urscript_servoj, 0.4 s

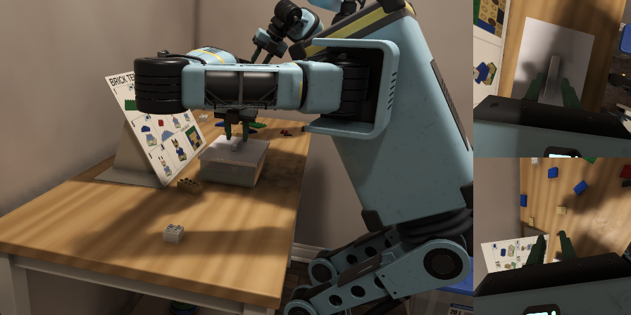R joints 124 57 -61 126 -97 101 -60, 485 -253 269, 46 4 -89, -72 -57 -40, 29. L joints 120 43 -89 135 -100 66 18, 383 62 107, 12 -42 -90, -97 -25 -1, 36. Torso joints 330. Base. Camera -88 1013 395, 42 -85 -32, -89 -46 7
servoj([2.1565, 0.9971, -1.0657, 2.1918, -1.6912, 1.7691, -1.0543]) # right
rq_move(189) # right
servoj([2.0916, 0.7524, -1.5595, 2.3622, -1.7509, 1.1501, 0.3225]) # left
rq_move(171) # left
set_torso([0.330])
set_base([0.000, 0.000, 0.0000])

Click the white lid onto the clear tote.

servoj([2.1535, 0.9990, -1.0668, 2.1918, -1.6931, 1.7664, -1.0559]) # right
servoj([2.1906, 1.0074, -1.4678, 2.4804, -1.5141, 1.1948, 0.1742]) # left
